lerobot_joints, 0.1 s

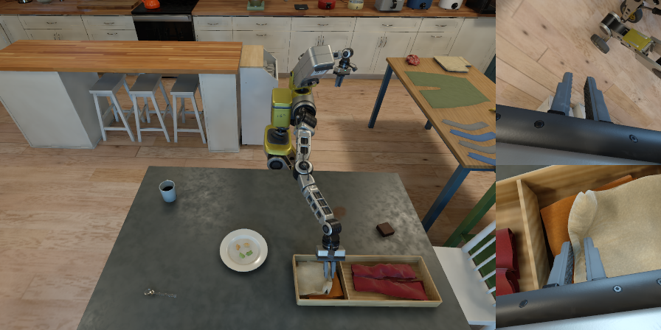R joints 146 107 -148 34 -113 48 31, 132 -885 42, 2 -54 -84, -100 -5 0, 16. L joints 100 83 -78 110 111 -111 -25, 326 368 263, -12 -16 -98, -84 -51 19, 18. Torso joints 360. Base. Camera -158 -1488 1210, -5 73 -68, 100 6 -1
{"right_j1.pos": 146.0, "right_j2.pos": 106.5, "right_j3.pos": -147.6, "right_j4.pos": 34.4, "right_j5.pos": -112.6, "right_j6.pos": 47.8, "right_j7.pos": 31.3, "right_grip.pos": 15, "left_j1.pos": 99.7, "left_j2.pos": 82.6, "left_j3.pos": -78.0, "left_j4.pos": 110.1, "left_j5.pos": 111.2, "left_j6.pos": -111.2, "left_j7.pos": -24.8, "left_grip.pos": 16, "t1.pos": 359.6, "forward.pos": 0.0, "left.pos": 0.0, "turn_left.pos": 0.0}

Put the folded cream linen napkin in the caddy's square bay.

{"right_j1.pos": 148.6, "right_j2.pos": 106.8, "right_j3.pos": -148.0, "right_j4.pos": 34.3, "right_j5.pos": -114.8, "right_j6.pos": 48.5, "right_j7.pos": 31.5, "right_grip.pos": 15, "left_j1.pos": 99.7, "left_j2.pos": 82.6, "left_j3.pos": -78.0, "left_j4.pos": 110.0, "left_j5.pos": 111.2, "left_j6.pos": -111.2, "left_j7.pos": -24.8, "left_grip.pos": 16, "t1.pos": 359.5, "forward.pos": 0.1, "left.pos": 0.0, "turn_left.pos": 0.0}
